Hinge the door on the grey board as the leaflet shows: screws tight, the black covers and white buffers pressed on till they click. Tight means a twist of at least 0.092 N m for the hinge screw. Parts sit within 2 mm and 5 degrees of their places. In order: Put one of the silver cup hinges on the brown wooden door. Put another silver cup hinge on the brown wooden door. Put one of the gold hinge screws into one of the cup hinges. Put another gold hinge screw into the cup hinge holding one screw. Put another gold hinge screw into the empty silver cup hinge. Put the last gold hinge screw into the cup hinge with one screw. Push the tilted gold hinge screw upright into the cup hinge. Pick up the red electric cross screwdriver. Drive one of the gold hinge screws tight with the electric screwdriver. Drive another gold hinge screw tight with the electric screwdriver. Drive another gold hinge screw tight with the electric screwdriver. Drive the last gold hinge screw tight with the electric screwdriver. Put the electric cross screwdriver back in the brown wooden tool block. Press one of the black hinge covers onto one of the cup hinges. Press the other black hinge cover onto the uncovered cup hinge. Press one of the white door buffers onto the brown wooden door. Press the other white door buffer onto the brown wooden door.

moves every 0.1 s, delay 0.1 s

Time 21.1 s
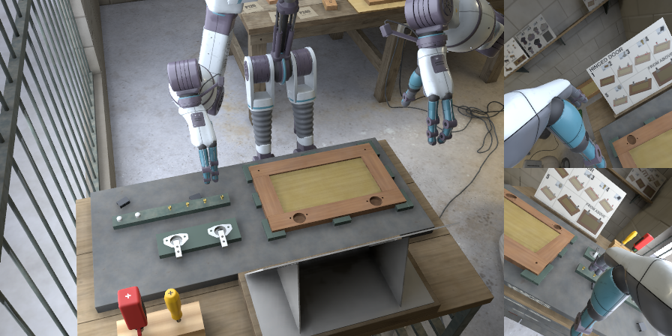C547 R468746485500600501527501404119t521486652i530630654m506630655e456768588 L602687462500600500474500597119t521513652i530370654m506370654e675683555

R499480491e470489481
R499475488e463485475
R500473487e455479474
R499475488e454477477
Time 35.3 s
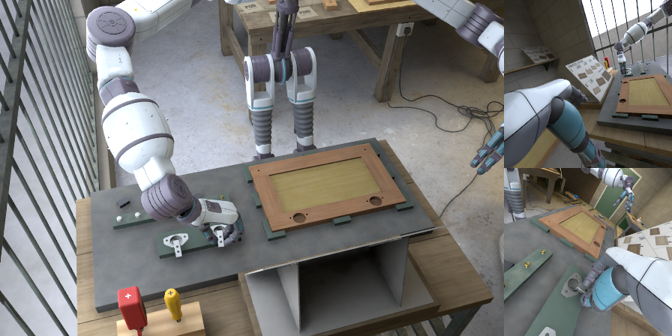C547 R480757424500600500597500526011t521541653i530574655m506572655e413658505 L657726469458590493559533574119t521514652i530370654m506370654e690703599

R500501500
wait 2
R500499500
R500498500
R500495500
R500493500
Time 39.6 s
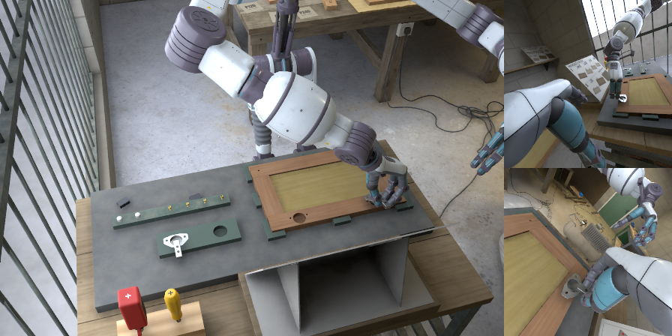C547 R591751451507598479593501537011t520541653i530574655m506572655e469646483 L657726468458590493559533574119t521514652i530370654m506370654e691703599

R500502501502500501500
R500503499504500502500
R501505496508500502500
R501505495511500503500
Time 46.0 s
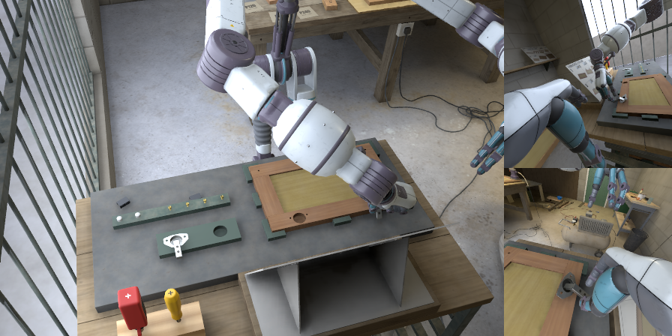C547 R590756446487595529599511510014t521534653i523582655m509555593e485661482 L657727469458590493559533574119t521514652i530370654m506370654e690703599

R499509503
R499507503
R499504501
hold
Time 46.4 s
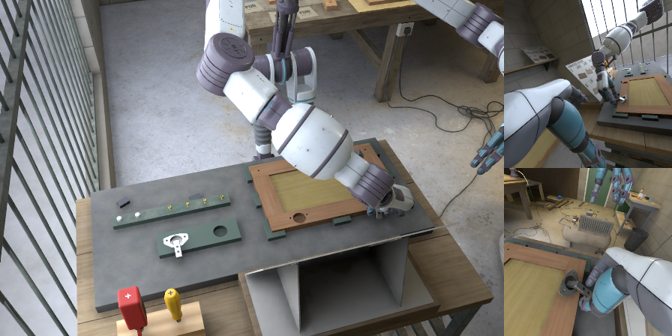C547 R589760447487595529599511510014t521534653i523582655m509555593e485662482 L657726469458590493559533574119t521514652i530370654m506370654e690703599

hold
Rt500503500i500499500
Rt500506500i500496500
Rt500506500
Rt500506500i500496501
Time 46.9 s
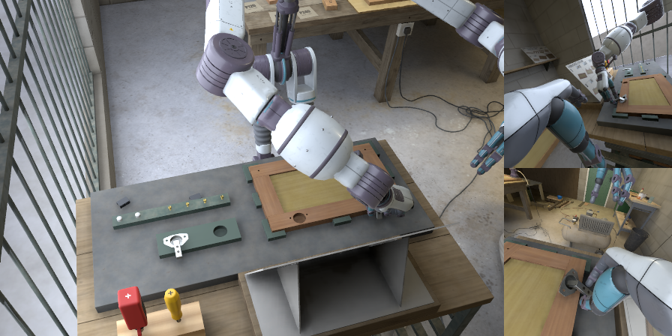C547 R589760447487595529599511510008t522539653i523579655m509555593e485662482 L657726469458590493559533574119t521514652i530370654m506370654e690703599

Rt500505500i501496500
Rt500505500i501495500
Rt500505500i501494500
Rt500504499i500496499m500500499
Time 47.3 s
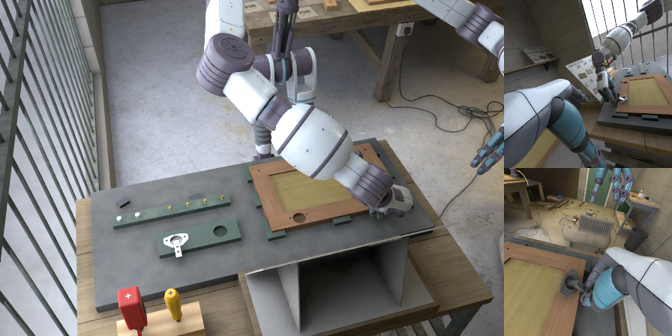C547 R589760447487595529599511510002t522542654i524576656m509555593e485662482 L657726469458590493559533574119t521514652i530370654m506370654e690703599

Rt501511496i502488496m500500496
Rt502519493i503481493
Rt502521492i503480492m500500496
Ri503479492m500500496
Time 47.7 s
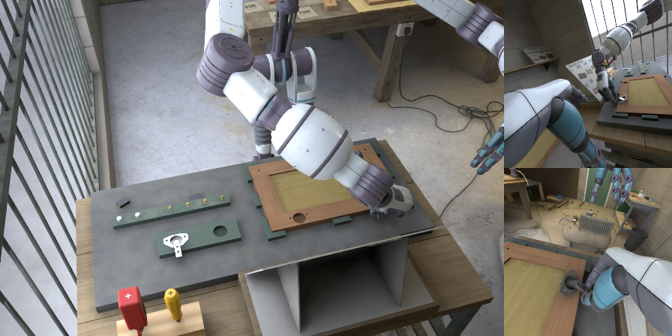C547 R589760447487595529599511510000t521544653i524574655m509555589e485662482 L657726469458590493559533574119t521514652i530370654m506370654e690703599

Rt502520493m500500496
Rm500500496
Rm500500496
hold
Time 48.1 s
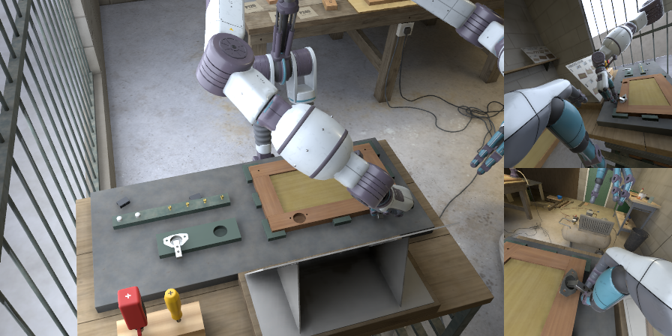C547 R589760447487595529599511510000t521544653i524574655m509555584e485662482 L657726469458590493559533574119t521514652i530370654m506370654e690703599

R500499500499500499500m500500496
R501497501497500499500
R501495501494499498500m500500496
R501493501491497497500
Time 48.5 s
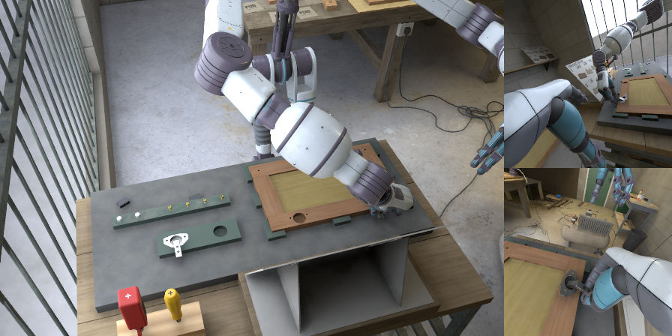C547 R590758447488596524599509510000t521544653i524574655m509555580e482660482 L657726468458590493559533574119t521514652i530370654m506370654e690703599

R501492502488497497500e487481499
R501491503486497496500e485477499
R501490503485496495500e484478501
R500491504485496495500e485480501
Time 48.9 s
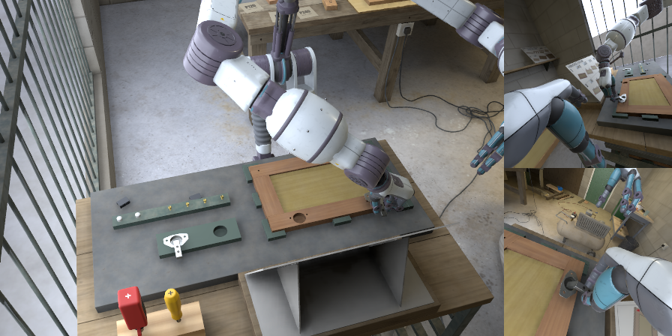C547 R591755447494600500599506515000t521544653i524574655m509555579e477652482 L657726469458590493559533574119t521514652i530370654m506370654e690703599

R500491503485496495500e487479502
R500494505485496495500e490479502
R501492504485496495500e493474502
R500493505485496495500
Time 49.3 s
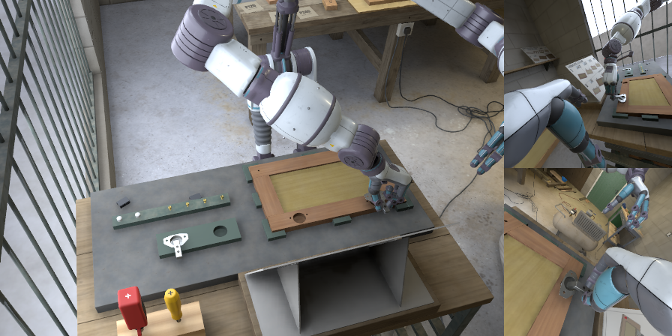C547 R591751447501598480598503519000t521544653i524574655m509555579e472642483 L657726468458590493559533573119t521514652i530370654m506370654e690703599

R500495505486496495500e502470503
R500493504486497496500e508467504
R499496504489497497500t504520493m500501500e509474504
R500498505492497497500e496496501
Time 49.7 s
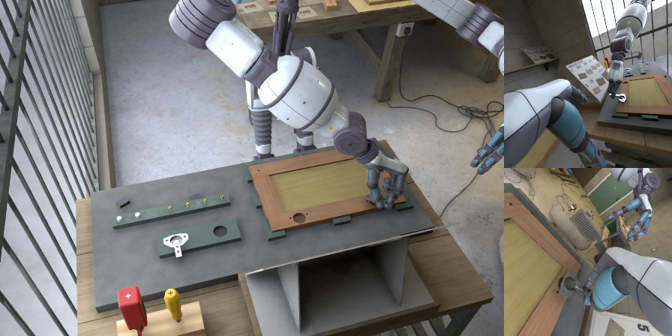C547 R591749449509592461597501524000t521544653i524574655m509555579e475629484 L657726469458590493559533574119t521514652i530370654m506370654e690703599

R500498503494498498500e482516499
R498500502495499499500
R499497499496499499500
hold
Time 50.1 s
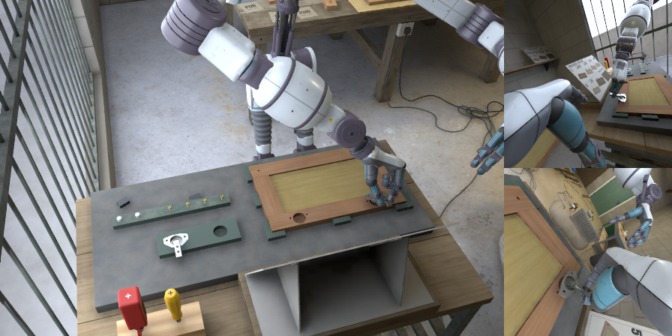C547 R591748449512588454597501526000t521544653i524574655m509556579e467636484 L657726468458590493559533574119t521514652i530370654m506370654e690703599

R501499500500500499500
hold
hold
R499503499504503498500
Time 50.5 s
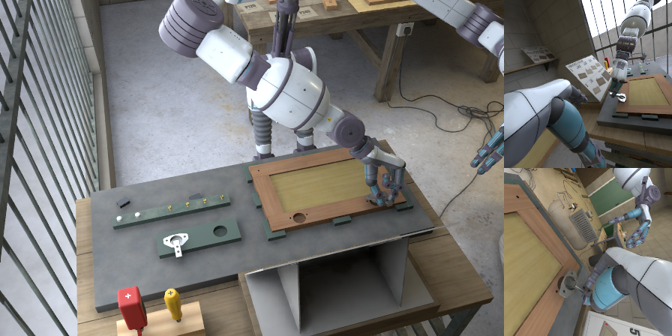C547 R591748449512588454597500526000t521544653i524574655m509556579e467637484 L658726469458590493559533574119t521514652i530370654m506370654e691703599

R498505499507506497500e499503500
R499505500506505497500
R500503500
R500504501500500500500
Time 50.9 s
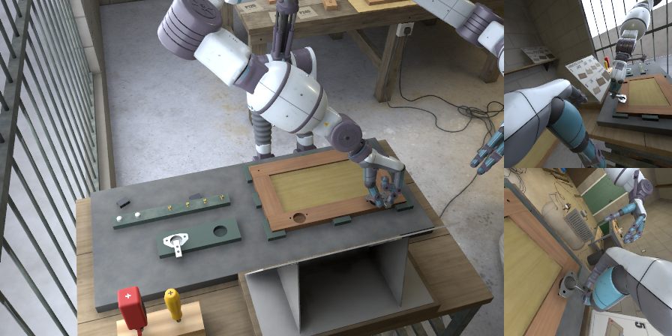C547 R591750449513591460598495519000t521544653i524574655m509556579e466638484 L657726468458590493559533574119t521514652i530370654m506370654e690703599

R500503501
R500503501502500501500e508492500
R500503499504500501500e513487500
R502502496505500502500e498513499
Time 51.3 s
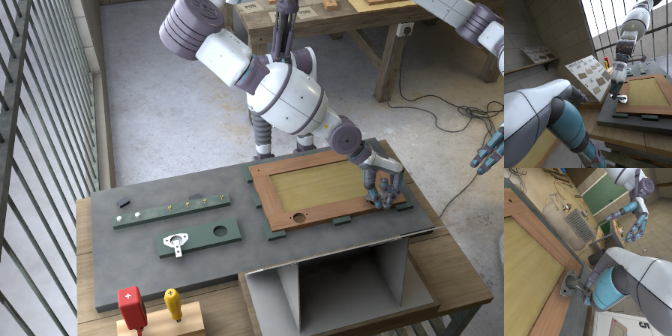C547 R591751449512592462598495520000t521544653i524574655m509556579e469636484 L657726468458590493559533573119t521514652i530370654m506370654e690702599

R501504496507500503500e486535498
R499505496509500502500e489532499
R500503495510500502500e496525500
R501504495510500502500e500524500
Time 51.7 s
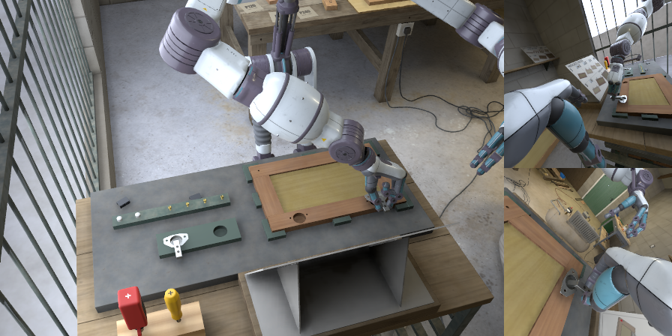C547 R591753448509596474598496519000t521544653i524574655m509556579e465649483 L657726468458590493559533573119t521514652i530370654m506370654e690702599

hold
R501502500502500500500
R501498500500500500500
hold
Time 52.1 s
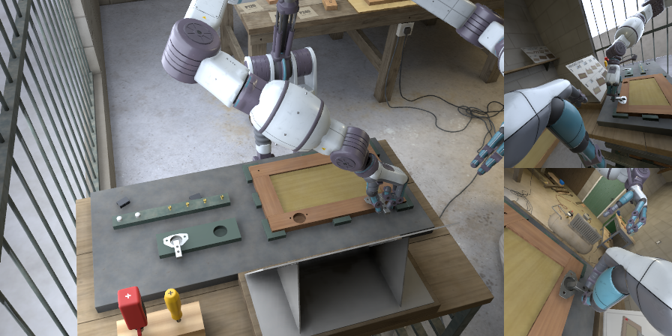C547 R591755448507598480598496519000t521544653i524574655m509556579e465653483 L658726468458590493559533574119t521514652i530370654m506370654e690703599

hold
R500502499502501500500
R500504498504502501500
R500504499503502501500
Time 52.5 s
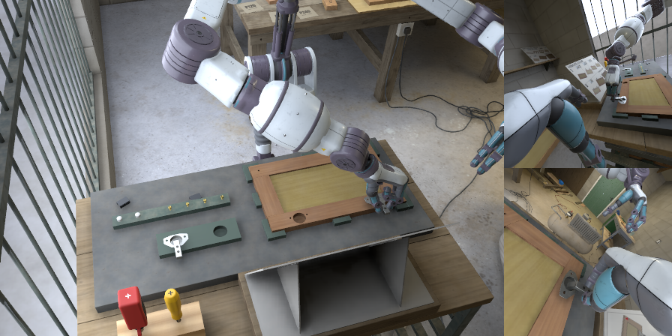C547 R591756447506598483598497517000t521544653i524574655m509556579e466655483 L657726469458590493559533574119t521514652i530370654m506370654e690703599

R501502499
R500501500
Rt504516495i503485495
Rt502505499i501495499
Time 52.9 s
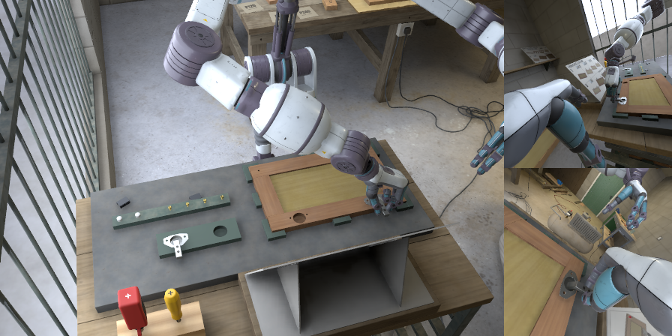C547 R591756447506598483599497516000t521544653i524574655m509556579e466655483 L657726469458590493559533574119t521514652i530370654m506370654e690703599

Rt500499500i500501500
hold
Rt500499500
Ri499501500
Rt500498500i499503500
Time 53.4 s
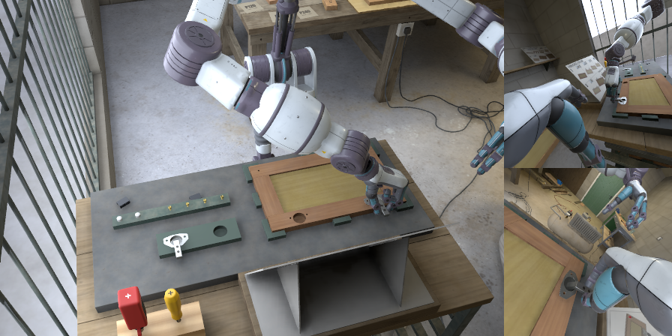C547 R591756448506598483599497516004t521542653i524576655m509556579e466655483 L657726469458590493559533574119t521514652i530370654m506370654e690703599

Rt500496499i499505499
hold
Rt501496500i500501500m500500502
Rt501496501i500501501m500500507
